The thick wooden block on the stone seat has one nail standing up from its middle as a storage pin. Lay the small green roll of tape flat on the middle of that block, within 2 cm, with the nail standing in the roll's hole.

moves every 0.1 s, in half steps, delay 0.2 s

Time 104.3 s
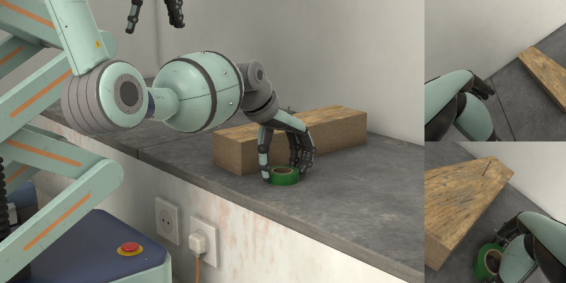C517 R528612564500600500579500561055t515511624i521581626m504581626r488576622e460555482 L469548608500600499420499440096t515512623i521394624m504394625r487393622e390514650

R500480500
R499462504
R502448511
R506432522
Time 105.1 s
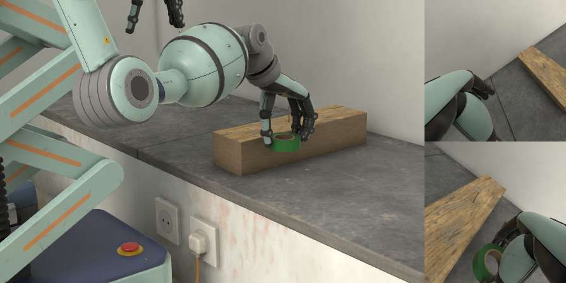C517 R530593572500600500579500561055t515511625i521581625m504581626r488576622e465554488 L469548608500600499420499440096t515512623i521394624m504394625r487393622e390514650

R519436569e567462557
R517448568e559460559
R514464555e545466551
R508478536503500500500e529474534
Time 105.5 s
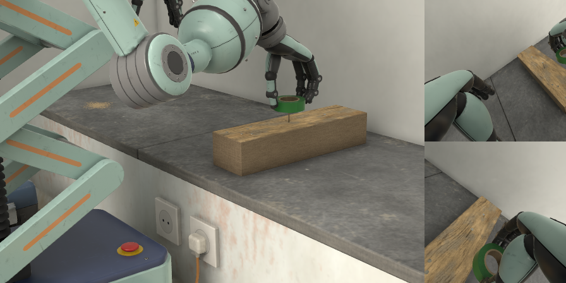C517 R534580586500600499579500561055t515511625i521581625m504581626r488576622e477547498 L469548608500600499420499440096t515512623i521394624m504394625r487393622e390514650

R504490515
hold
hold
hold
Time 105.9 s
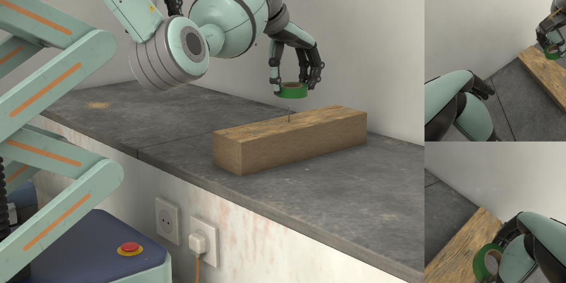C517 R536577591500600500579500561055t515511625i521581625m504581626r488576622e481544501 L469548608500600499420499440096t515512623i521394624m504394625r487393622e390514650

R497500518e514486521
R495502536e526476532
R496506549e532466541
R497514550e521470548
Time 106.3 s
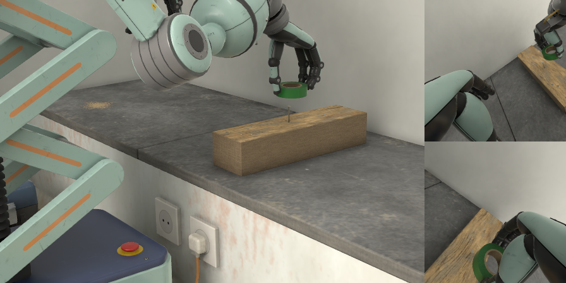C517 R535577595500600500579500561055t515511625i521581625m504581626r488576622e483542504 L469548608500600499420499440096t515512623i521394624m504394625r487393622e390514650

R498532536e505484541
R498550516
R499552502
R497546500
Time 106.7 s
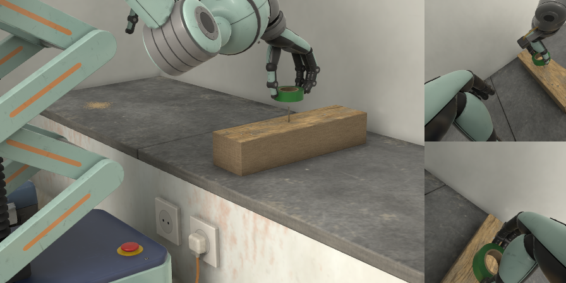C517 R535585603500600500579500561055t515511625i521581625m504581626r488576622e485539509 L469548608500600499420499440096t515512623i521394624m504394625r487393622e390514650

R497536498
R498528496
R500518497
R498508499
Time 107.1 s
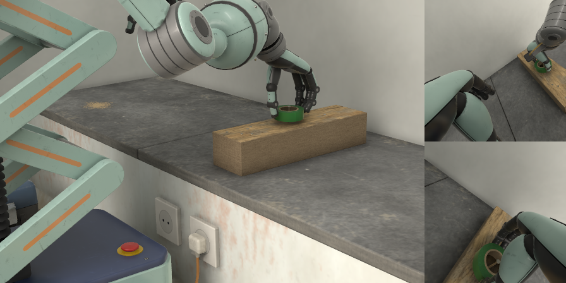C517 R535593603500600500579500561055t515511625i521581625m504581626r488576622e483540510 L469548608500600499420499440096t515512623i521394624m504394625r487393622e390514650

R498502499
hold
hold
Rt500508500i500496500m501497500
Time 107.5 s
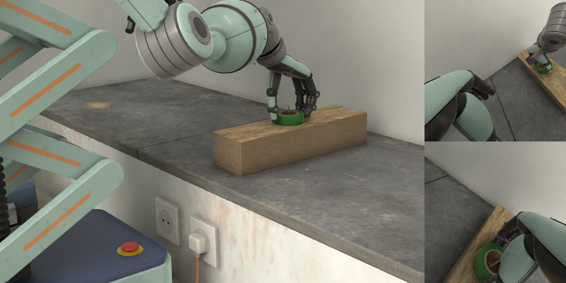C517 R535594603500600501579499561055t515511625i521581625m504581626r488576622e483541510 L469548608500600499420500440096t515512623i521394624m504394625r487393622e390514650

R498500499t500501500i500500501m500499500
Rt500499500i500501500m500501500r500501500
R497500498
R497496498t500499500i500501499m500501500r500502500
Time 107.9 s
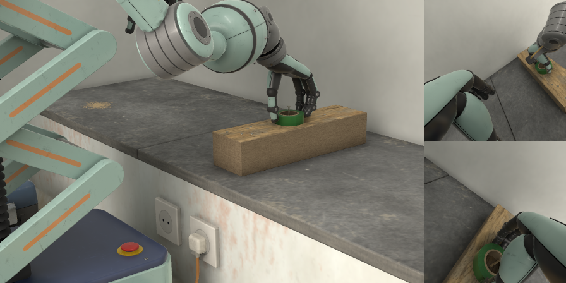C517 R535594603500600500579500561057t515510625i521582626m504582626r488576622e483540511 L469548608500600499420499440096t515512623i521394624m504394625r487393622e390514650

R498490499i500501500m500501500r500502500
R498472499t500495500i500505500m500505500r500506500
R498448496t500493500i500508500m500508500r500512500
R488422489t500491500i500510500m500511500r500516500
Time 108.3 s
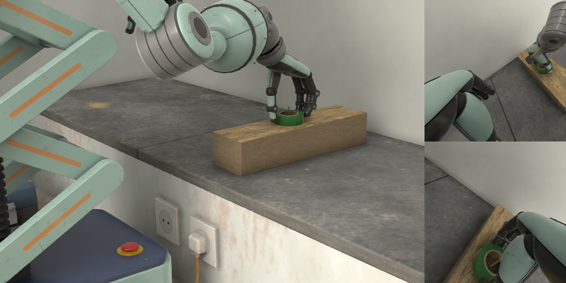C517 R535592603500600500579500561061t515508625i521584625m504584626r488579622e483540510 L469548608500600499420499440096t515512623i521394624m504394625r487393622e390514650

R478408479t500493500i500508500r500513500
R465426469
R463454465
R475482476
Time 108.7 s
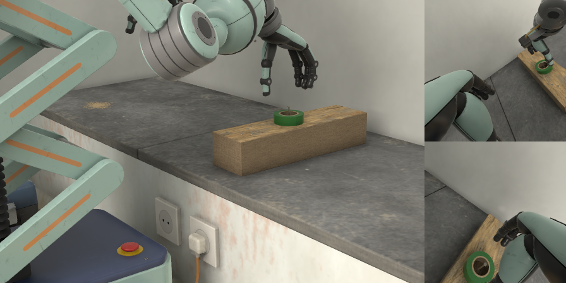C517 R531576599501600501579499561081t515499625i521595626m504594626r488595622e484541505 L469548608500600499420499440096t515512623i521394624m504394625r487393622e390514650

R490494490
hold
hold
hold
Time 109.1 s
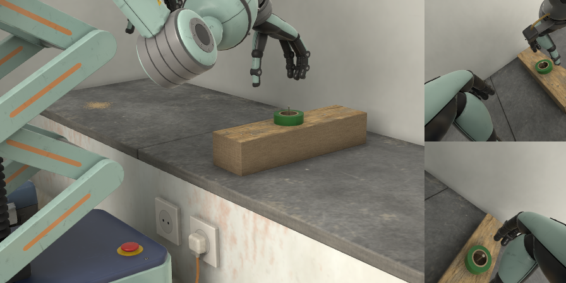C517 R528574596500600501579499561082t515498625i521595626m504595626r488595622e484542502 L469548608500600499420499440096t515512623i521394624m504394625r487393622e390514650

hold
hold
hold
hold
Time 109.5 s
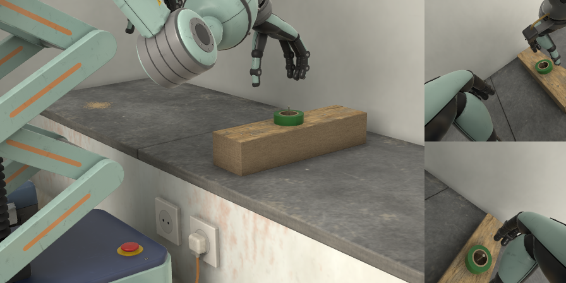C517 R528574596500600500579500561082t515498625i521595626m504595626r488595622e484542502 L469548608500600499420499440096t515512623i521394624m504394625r487393622e390514650

hold
hold
hold
hold
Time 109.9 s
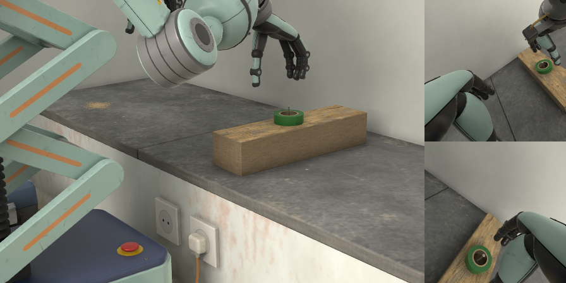C517 R528574596500600500579500561082t515498625i521595626m504595626r488595622e484542502 L469548608500600499420499440096t515512623i521394624m504394625r487393622e390514650

hold
hold
hold
hold
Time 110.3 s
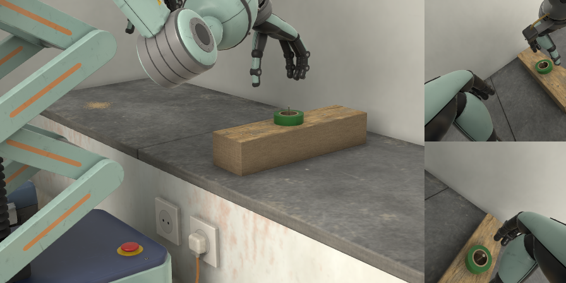C517 R528574596500600500579500561082t515498625i521595626m504595626r488595622e484542502 L469548608500600499420499440096t515512623i521394624m504394625r487393622e390514650

done
